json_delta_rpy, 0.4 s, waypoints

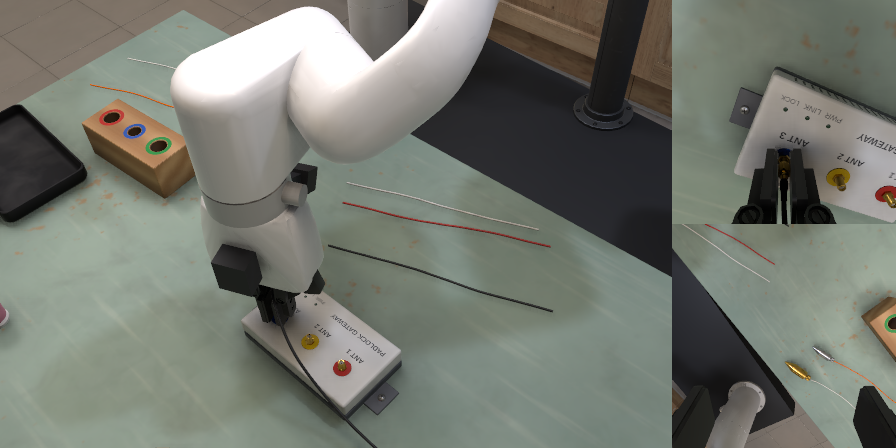R 369 -167 290, -3 17 -99, 84 -53 -12, 89. L 549 45 62, 0 0 -100, -47 88 0, 8. Camera 751 449 653, -39 -55 -74, -75 65 -9

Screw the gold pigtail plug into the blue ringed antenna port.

{"right": {"position": {"x": 0.1, "y": 0.0, "z": 0.0}}, "left": {"position": {"x": 0.2, "y": 0.3, "z": -0.6}, "rotation": {"roll": 0.1, "pitch": -0.1, "yaw": 22.4}, "grip": 0.25}}
